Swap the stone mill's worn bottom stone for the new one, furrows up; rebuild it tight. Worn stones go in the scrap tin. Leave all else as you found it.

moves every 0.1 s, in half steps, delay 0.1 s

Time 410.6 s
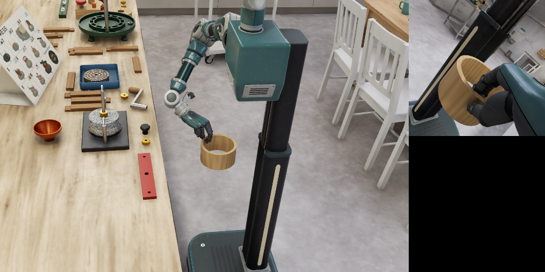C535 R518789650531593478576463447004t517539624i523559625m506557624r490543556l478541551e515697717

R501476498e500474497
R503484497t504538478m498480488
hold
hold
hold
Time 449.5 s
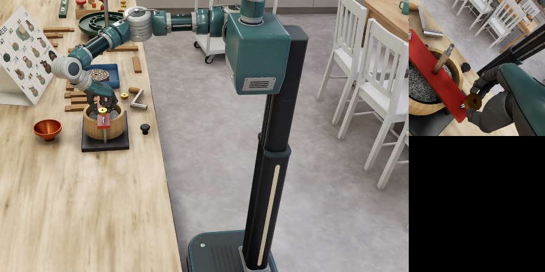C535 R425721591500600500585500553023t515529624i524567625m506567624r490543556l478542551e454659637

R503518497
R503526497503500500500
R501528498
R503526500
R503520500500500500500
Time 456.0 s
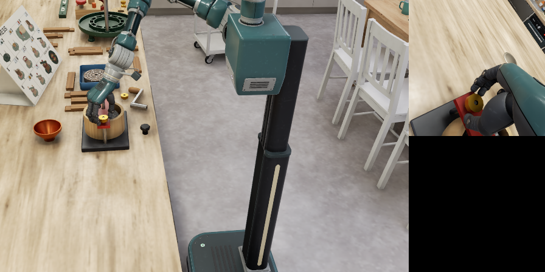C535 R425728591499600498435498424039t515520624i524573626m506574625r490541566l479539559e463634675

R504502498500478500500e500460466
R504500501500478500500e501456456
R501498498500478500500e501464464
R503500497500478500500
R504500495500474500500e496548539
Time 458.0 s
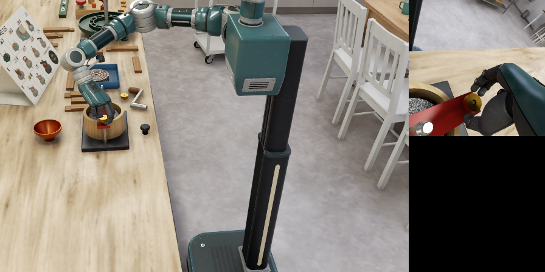C535 R425728591502600498584497446039t515520624i524573626m506574625r490541566l479539559e456661662

R501498498502376501500
R500498500502378501500
R502498501502388501500e502490418
R502498501502428501500
hold
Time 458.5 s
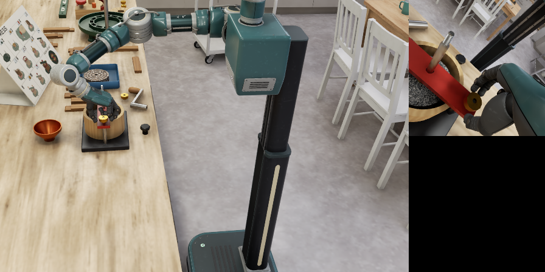C535 R425728591502600500590498543039t515520624i524573626m506574625r490541566l479539559e454660636

hold
hold
R501498498502500501500
Ri500498500
Rt500505500i500494500m500495500
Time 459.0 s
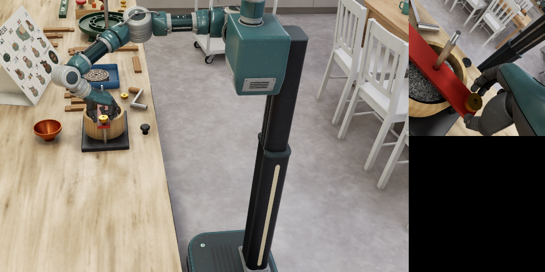C535 R425728591502600501588498548039t515520624i524573626m506574625r490541566l479539559e454658634

R503500500t500509500i500494500
R503500500502502501500t500504500i500493500m500495500
R503500500500506500500t500504500i500499499m500495500
R503500500500534500500t500499500i499497499m500499500
R501500498502576501500t502518495i498489497m499492497r500500499l500501499e499510536
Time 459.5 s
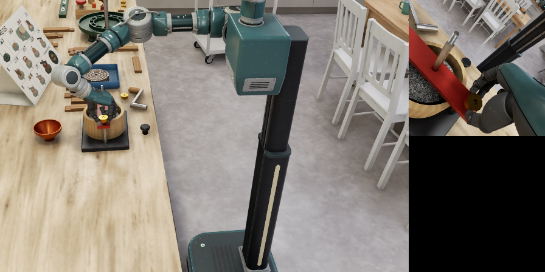C535 R425728591502600501589498545027t515526624i524568626m506568626r490541566l479539559e454658634

R503500500502606501500t504533487i497481494m499485493r500500497l501500497
R504500498502618501500t504533487i498481494m499484493
R507498498500620500500t505534485i497479493m500484493r500500497l501500497e505504609
R508498496500620500500t505536483i497478492m500484493r500500497l501500497
R508500496502620501500m500484493e522486619
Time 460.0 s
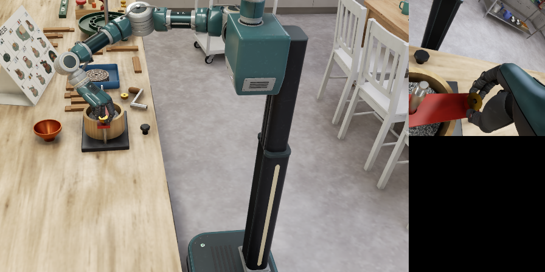C535 R425728591502600500589498454021t514529624i524566625m506565624r490540562l479539556e454660652

R508500496502620501500t505532487i497481494m499486495r500500497l500500498e531478615
R510500495502614501500t505527490i497484495m499489496l500500498e532470598
R510502495499606502500t506524492i497487496m499491497r500501497e532460574
R508502494500596500500t506518495i498490497m500494498l500501498e522444545
R508502494500578500500t505514496i499493498m500497499r500501498e514438520
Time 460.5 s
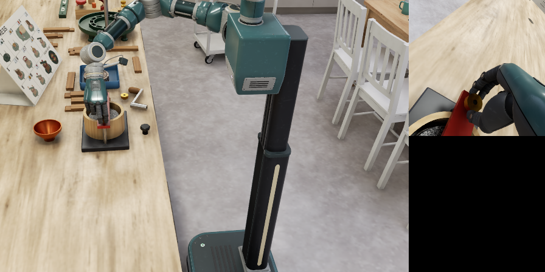C535 R425728592501600499510498401022t513528624i524565625m506565624r490541558l479539553e461653678

R508504494502560501500t505511498i499494499m500498500r500501498e505436494
R507504495502552501500m500499500l500501499e500418469
R507506495502550501500t505516496i499493498m500497499r499501499e499390431
R506506500504544501500t506519495i499493498r499502499l500501500e501396419
R506504500504532501500t506517495l500501500e502442449
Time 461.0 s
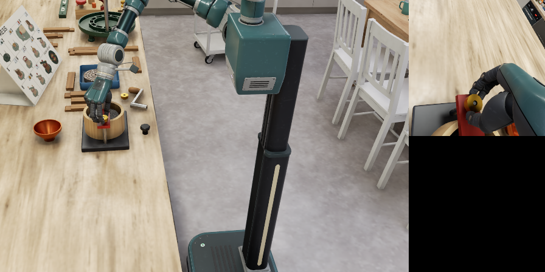C535 R425728591500600497460498408023t513526624i524564625m506565625r490542556l478541551e463632674

R505504497502522501500t506519495i499492498m500496499
R507506498500516500500t506520494
R505504497502516501500t506523493i498490497m500494498
R507504495502516501500e498552540
R505504494502518501500t506521494m500494498e499552538
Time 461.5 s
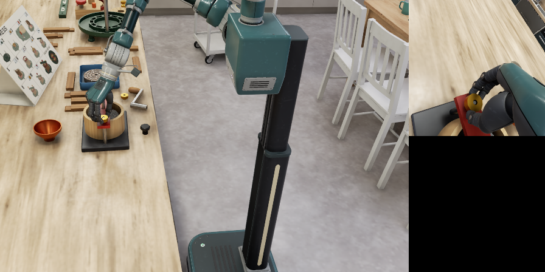C535 R425728591500600498443498418023t513527624i524565625m506565625r490543556l478542551e463627671

R505504494502516501500m500495498e499542528
R504504495502516501500e499536520
R504504495502516501500
R504504495502518501500
R504504495502518501500
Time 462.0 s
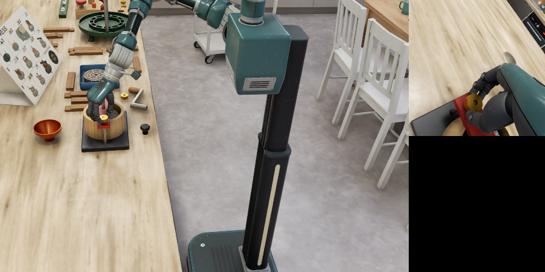C535 R425728591500600497431498428023t513527624i523565625m506565625r490543556l478542551e463637678

R504504495502516501500
R504504495504524501500
R504504495504560501500
R504504495504596501500e477536459
R504502495503616503500
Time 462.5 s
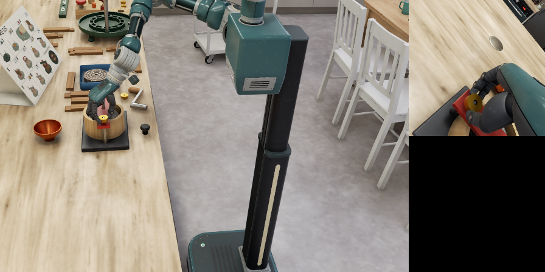C535 R425728591500600498411499455023t514527624i523565625m506565625r490543556l478542551e462642678

R502502494505618504500e466524408
R501502496505620504500
R501502496503620503500e476528398
R501500496504620501500
R498500496504618501500
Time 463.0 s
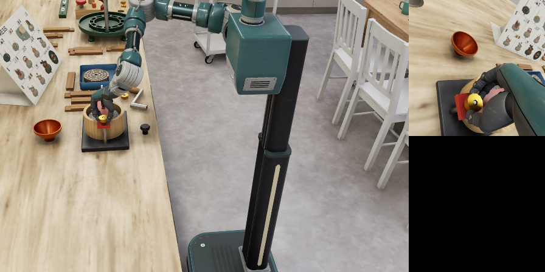C535 R426728591498600499416499554023t514527624i523565625m506565625r490543556l478542551e455649657

R498500496504618501500e495544422
R500500497504612501500e498526425
R500500497504588501500e501504440
R500498497503564500500e501490459
R501498498502550501500e502484467
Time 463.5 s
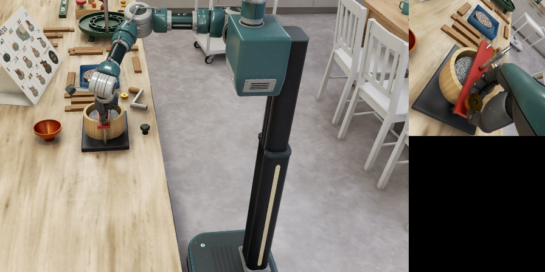C535 R426728591499600501490499600023t513528624i523566625m506566625r490543556l478542551e454656639

R501500498502546501500t507520494i498487496
R501500498503542500500
R501500498501530498500
hold
hold
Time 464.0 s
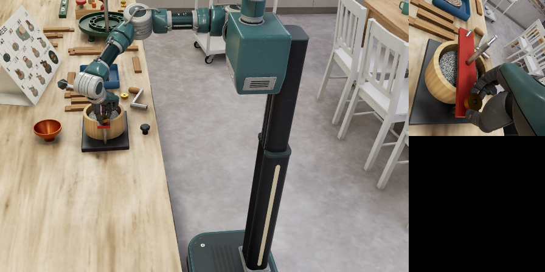C535 R426729591501600502524498597023t515528624i523566626m506566625r490543556l478542551e454656634

R500498500
Re508452472
hold
hold
hold
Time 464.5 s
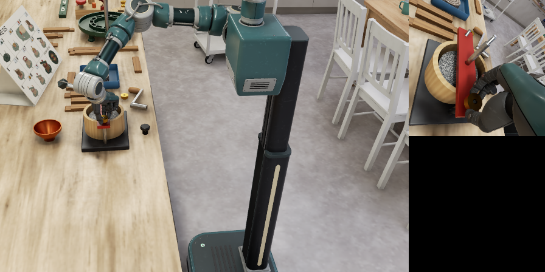C535 R426728591500600502524498597023t516528624i523566626m506565625r490543556l478542551e455647630

Rt503517495i499489497m500495499
R500500500502498501500t501506499i500496499m500498500
R500500500502496501500t500499500i500501500m500501500
R500500500500486500500i500501500
R502500501500450500500t501498500i500502500m500502500
